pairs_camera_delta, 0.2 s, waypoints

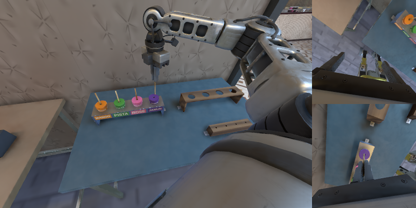R -4 -116 491, 0 70 72, 66 54 -53, 5. L -336 49 152, 0 70 72, 82 -41 40, 110. Base. Head -35 46. Camera 494, 0 -70 -72

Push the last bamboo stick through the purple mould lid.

R: position x=-5 y=+7 z=+0 rotation rx=+0.1 ry=+0.0 rz=+0.0 grip=-5 | L: position x=+0 y=+0 z=+0 | base forward=+0 left=+0 turn_left=+0.0
